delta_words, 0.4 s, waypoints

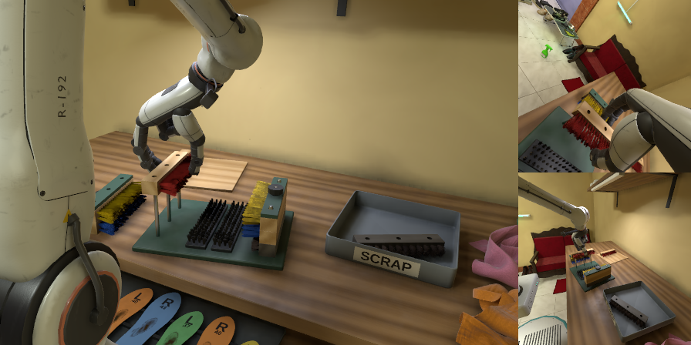R -164 313 795, 5 97 25, -99 1 16, 61, tips 22 25 177, 34 107 178, 9 107 178, -14 60 80, -31 59 72. Base. Camera 461, 1 38 93, 100 -4 0

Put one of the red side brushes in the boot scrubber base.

R down 9 close 15t501520497i499491499m500490498r500500500l501500500
